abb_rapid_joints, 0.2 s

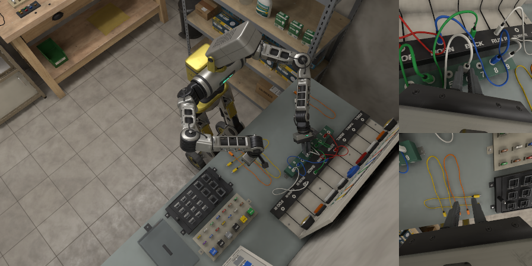R joints 118 42 -116 95 -70 82 47, 471 -210 1028, 0 0 -100, 0 -100 0, 28. L joints 89 29 -113 80 -121 29 47, 632 86 899, 62 -33 -71, -48 -88 0, 12. Torso joints 418. Base. Camera 726 -736 2469, -34 29 -89, 71 70 -5
T_ROB_R: MoveAbsJ [117.6,41.7,-116.3,95.0,-70.3,81.5,47.1], vmax, fine, tool0;
T_ROB_R: g_MoveTo 27.7;
T_ROB_L: MoveAbsJ [89.0,28.7,-112.5,80.1,-120.5,29.0,46.6], vmax, fine, tool0;
T_ROB_L: g_MoveTo 11.7;
Set_torso [417.7];
Set_base [0.0,0.0,0.0];

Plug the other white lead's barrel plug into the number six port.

T_ROB_R: MoveAbsJ [117.6,41.8,-116.4,95.2,-70.4,81.4,47.2], vmax, fine, tool0;
T_ROB_L: MoveAbsJ [89.3,28.9,-112.7,80.6,-120.4,29.1,46.8], vmax, fine, tool0;
T_ROB_L: g_MoveTo 0.0;
Set_base [0.1,0.0,0.0];
